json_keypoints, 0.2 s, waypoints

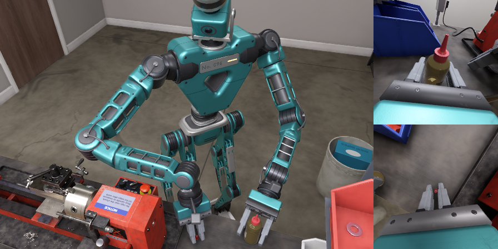R 483 -282 19, 35 -3 -94, -9 -100 -1, 16. L 562 -151 45, 54 -79 -29, -83 -56 0, 52. Camera 863 -481 826, -69 31 -66, 43 90 -2
{"right": {"points": [441.1, -278.9, 131.8, 484.7, -264.2, 19.5, 481.5, -300.0, 19.3]}, "left": {"points": [497.3, -56.3, 79.5, 532.0, -171.7, 44.9, 591.7, -131.0, 44.7]}}

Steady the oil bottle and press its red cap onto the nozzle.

{"right": {"points": [441.4, -278.2, 132.2, 484.8, -264.4, 19.7, 481.5, -300.2, 19.8]}, "left": {"points": [497.6, -56.0, 80.2, 531.7, -171.4, 45.1, 591.6, -131.0, 44.7]}}
